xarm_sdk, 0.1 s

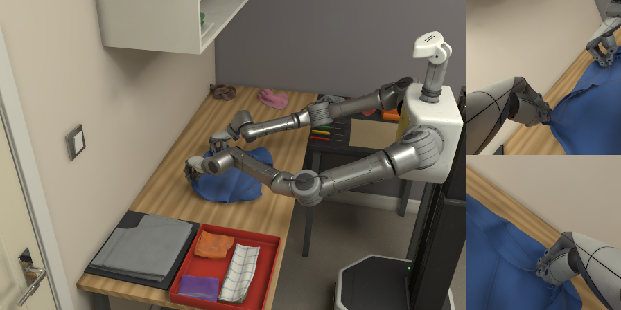R 891 -146 24, 6 -1 -100, 100 -5 6, 0, tips 18 45 134, 26 53 135, 4 50 133, -11 50 130. L 909 140 92, 29 -18 -94, -80 49 -35, 0, tips 18 -46 135, 27 -56 136, 8 -54 135, -11 -51 132. Base. Camera 377 1663 1195, 20 -83 -53, -97 -24 0
right.set_servo_cartesian([890.6, -146.1, 23.7, 176.7, 0.1, 87.0])
right.set_gripper_position(0)
right.move_thumb(17.6, 44.9, 134.1)
right.move_index(25.9, 52.9, 135.3)
right.move_middle(3.7, 49.6, 133.4)
right.move_ring(-11.0, 49.5, 130.4)
left.set_servo_cartesian([908.8, 140.4, 92.4, -159.8, -0.3, -121.4])
left.set_gripper_position(0)
left.move_thumb(17.7, -46.1, 135.1)
left.move_index(26.7, -55.7, 136.2)
left.move_middle(8.3, -54.3, 135.0)
left.move_ring(-11.4, -51.1, 131.5)
base.move(0.0, 0.0, 0.0)

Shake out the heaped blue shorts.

right.set_servo_cartesian([891.6, -148.4, 38.8, 174.2, -0.1, 87.5])
right.move_thumb(23.4, 87.2, 108.6)
right.move_index(17.6, 26.8, 121.3)
right.move_middle(5.3, 41.0, 128.3)
right.move_ring(-10.9, 50.9, 131.0)
left.set_servo_cartesian([907.7, 141.2, 99.9, -158.5, 0.0, -118.8])
left.move_thumb(24.5, -91.8, 108.3)
left.move_index(17.7, -28.7, 122.0)
left.move_middle(5.7, -41.5, 128.0)
left.move_ring(-11.4, -50.9, 130.8)
base.move(0.0, -0.2, 0.0)
